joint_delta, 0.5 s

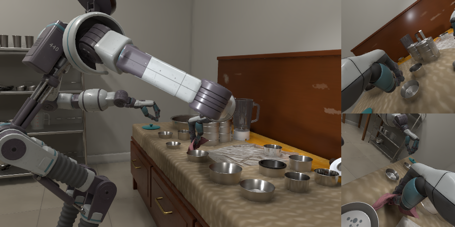R joints 81 57 -65 103 106 -52 -62, 641 -173 627, 1 18 -98, 5 98 18, 0, tips 20 41 152, 30 56 153, 6 55 151. L joints 37 54 -26 127 10 -34 41, 662 200 685, 48 -19 -86, -79 33 -52, 0, tips 19 -57 149, 35 -58 152, 5 -63 154. Torso joints 287. Base. Camera -407 -1282 1012, 62 77 -16, 78 -62 1

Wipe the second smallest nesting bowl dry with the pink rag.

R488487484474497515474500t504523492i498487493m500497498 Lt500507501i498495502m500499501 B500500500
